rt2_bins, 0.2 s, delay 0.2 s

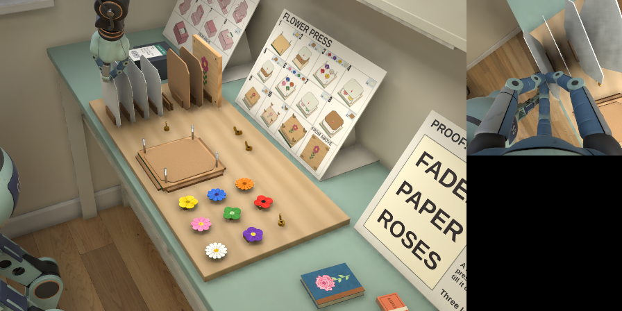R 334 179 966, -6 39 -92, 61 -72 -35, 0, tips 0 -6 146, 8 5 146, -6 4 146. Base. Camera 161 -1090 1632, 31 75 -59, 93 -36 3

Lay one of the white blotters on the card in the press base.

0 131 111 148 128 128 128 255 128 128 128 128 128 128 128 128 128 128 128 128
